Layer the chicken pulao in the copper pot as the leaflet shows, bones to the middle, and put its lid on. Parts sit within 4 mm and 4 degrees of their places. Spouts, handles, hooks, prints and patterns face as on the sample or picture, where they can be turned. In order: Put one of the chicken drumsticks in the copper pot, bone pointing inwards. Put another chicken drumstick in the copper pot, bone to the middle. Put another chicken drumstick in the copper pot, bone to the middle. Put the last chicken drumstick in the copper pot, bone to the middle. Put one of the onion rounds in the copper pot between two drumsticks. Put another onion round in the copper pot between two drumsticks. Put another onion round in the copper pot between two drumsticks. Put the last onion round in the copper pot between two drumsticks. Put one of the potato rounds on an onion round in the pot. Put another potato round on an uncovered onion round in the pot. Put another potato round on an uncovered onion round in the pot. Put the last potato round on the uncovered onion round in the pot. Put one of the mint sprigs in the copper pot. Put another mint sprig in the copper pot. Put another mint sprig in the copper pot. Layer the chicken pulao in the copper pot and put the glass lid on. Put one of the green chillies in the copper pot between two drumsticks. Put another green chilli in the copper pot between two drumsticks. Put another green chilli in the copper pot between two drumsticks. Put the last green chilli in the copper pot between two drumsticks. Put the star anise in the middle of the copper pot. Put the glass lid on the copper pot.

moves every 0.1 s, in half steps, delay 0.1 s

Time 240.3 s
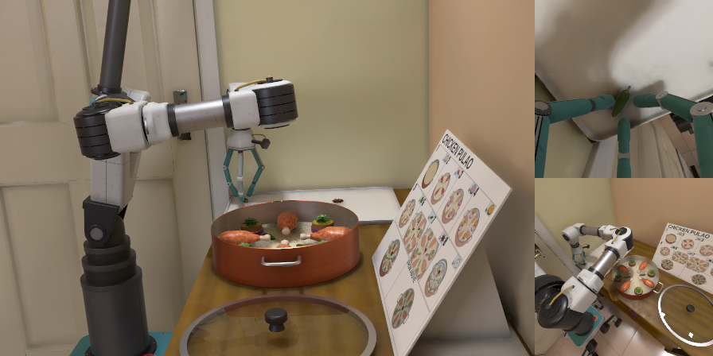C515 R475634702494599512410500457026t500481700i517510700m484510700e499555607

R495476519488546500500
R494484526486560499500
R492492527483564498500
R494496526485562497500
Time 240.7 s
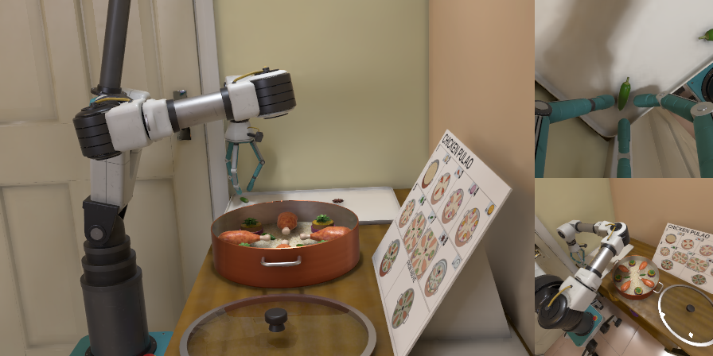C515 R474631705497600506401498487026t500480700i517510700m483510700e498550615

R495500519489550497500
R495504516492538498500
R495506512495524498500
R498506508496514497500
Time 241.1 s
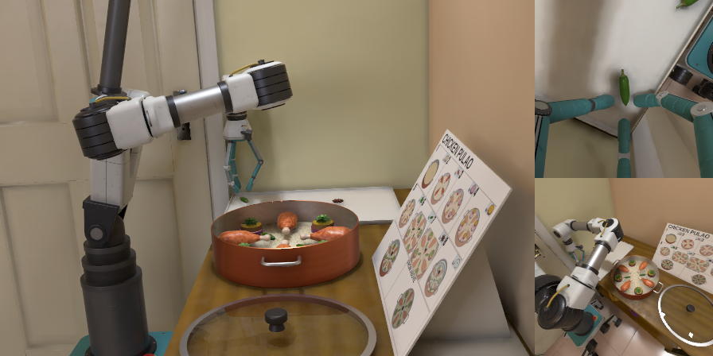C515 R474631707499600500401499513026t500480700i517510700m483510700e497547622

R497504504499508498500
hold
hold
hold
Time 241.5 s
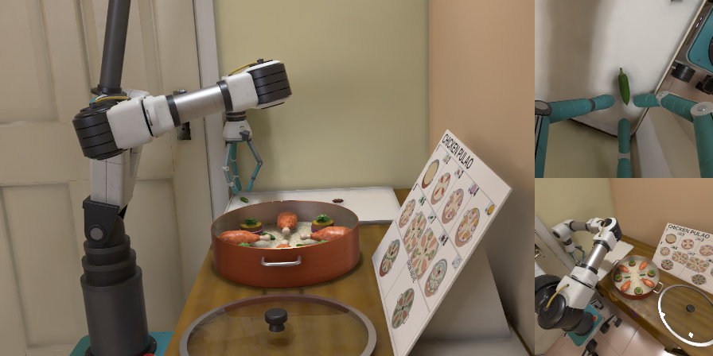C515 R474632708500600500401500517026t500480700i517510700m483510700e497547623

R497506499500490500500
R496514497500482500500
R495524496500476500500
R494530497500476500500
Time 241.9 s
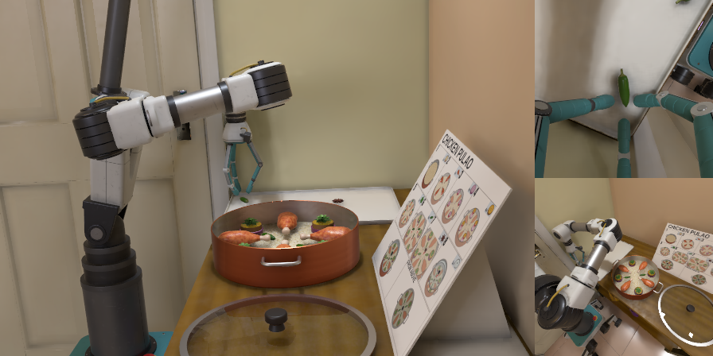C515 R473634707500600500400500508026t500480700i517510700m483510700e497549623

R495528498
R497520499499492498500
R498510501
R498504501
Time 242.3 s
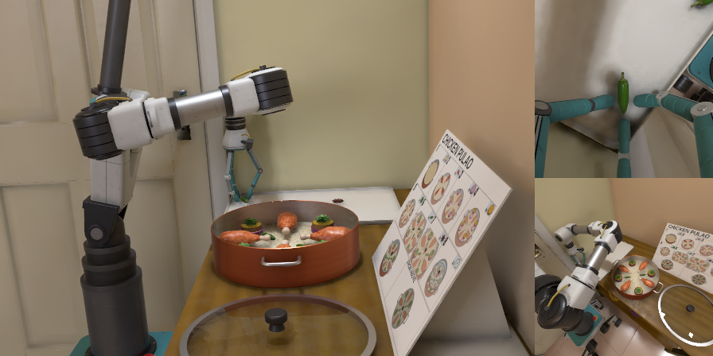C515 R473638707500600500400500501026t500480700i517510700m483510700e497551623

R498500501500500500500
hold
hold
Rt500505500i495497500m505497500
hold
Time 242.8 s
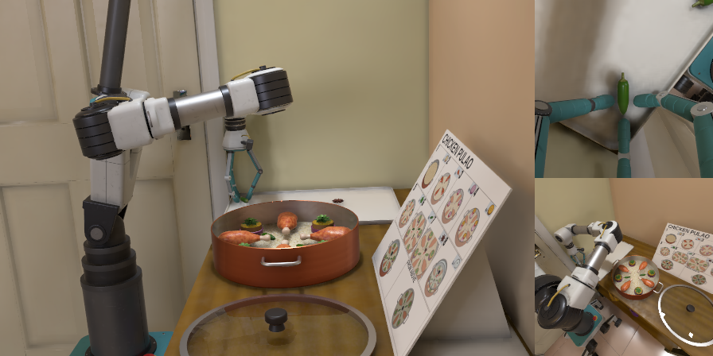C515 R473638707500600500400500501026t500481700i517510700m483510700e497551623

Rt500505500i495497500m505497500
Rt500501500i498499500m501499500
Rt500501499i498498499m502499499
hold
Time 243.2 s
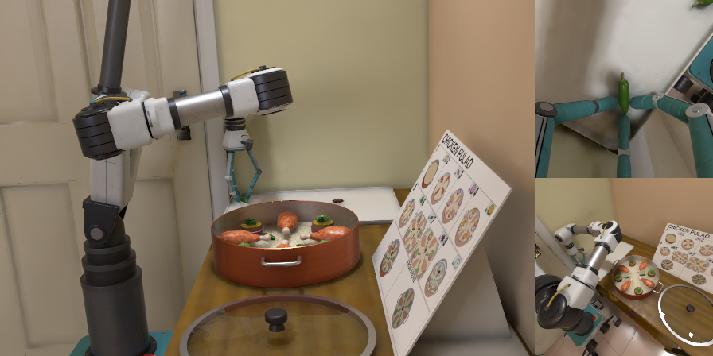C515 R473638707500600500400500501017t500485700i513508700m488507700e497551623

R498494501
R498482501
R501470493i498499499
R507460476500498500500m501499500
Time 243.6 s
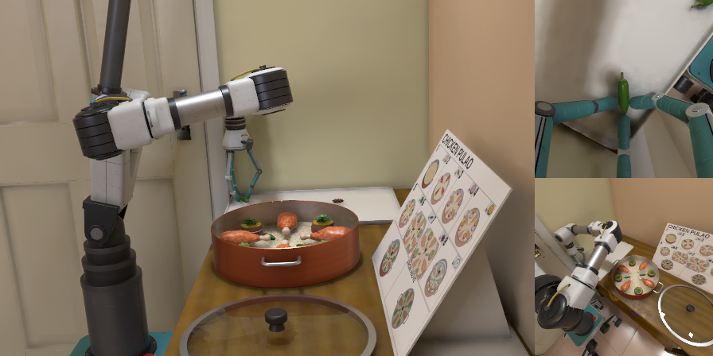C515 R473637707500600500400500501016t500485699i513507700m488507699e497550622

R515456453500492500500
R524456427500484500500
R531458407500472500500i499499500
R535460391500460500500
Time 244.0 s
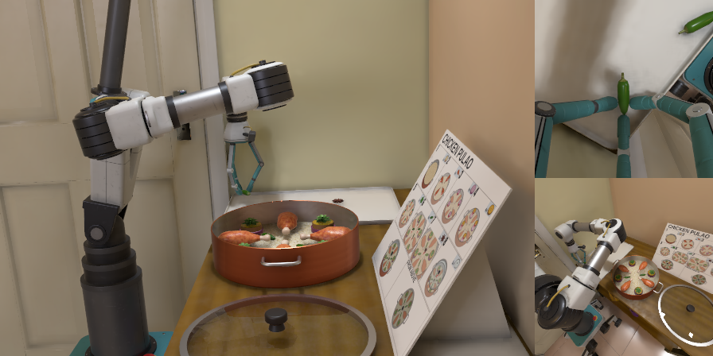C515 R476630698500600500400500495016t500485699i512507699m488507700e498546610

R539462385500446500500
R539464380498438501500t500501500
R539464380498432501500i498499499m501500499
R539466380498432501500e472502371
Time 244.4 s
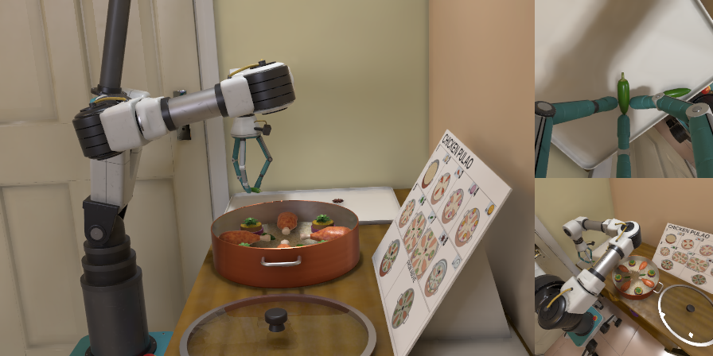C515 R483623678500600501407500464016t500485699i513507700m488507700e496546587

R540468379498430501500e465504371
R541470381498430501500e458508375
R541472381499430498500
R541474381499430498500m501499500
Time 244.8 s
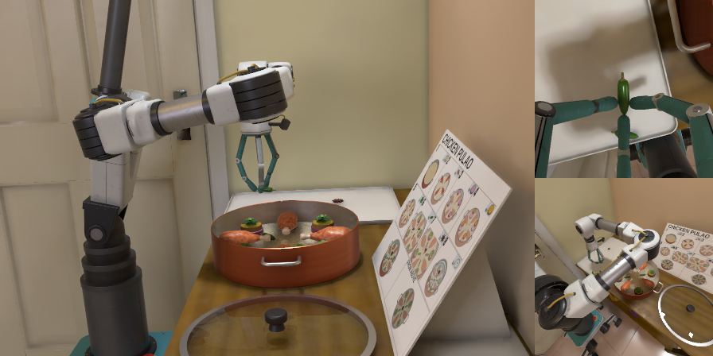C515 R490618656499600501429500429016t500485699i512507699m488507699e489547565

R540476379499430498500
R540478379498430501500i499499500
R540480379498430501500
R540482379498430501500e429514409
